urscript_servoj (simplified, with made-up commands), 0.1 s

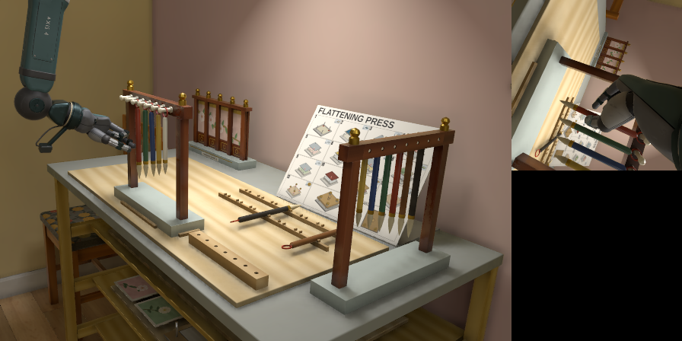R joints -25 56 136 -79 -71, 502 175 177, 84 -24 -49, 28 96 1, 8, tips 15 30 124, 15 64 125, 6 43 73. Torso joints 782. Base. Camera 581 -1022 462, 19 94 -28, 98 -19 5
servoj([-0.4339, 0.9692, 2.3707, -1.3769, -1.2416])
rq_move(232)
set_thumb([0.015, 0.030, 0.124])
set_index([0.015, 0.064, 0.125])
set_middle([0.006, 0.043, 0.073])
set_torso([0.782])
set_base([0.000, 0.000, 0.0000])

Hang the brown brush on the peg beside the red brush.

servoj([-0.4353, 0.7577, 2.4827, -1.1331, -1.1275])
rq_move(231)
set_thumb([0.016, 0.030, 0.124])
set_middle([0.006, 0.043, 0.074])
set_base([0.000, 0.000, 0.0003])
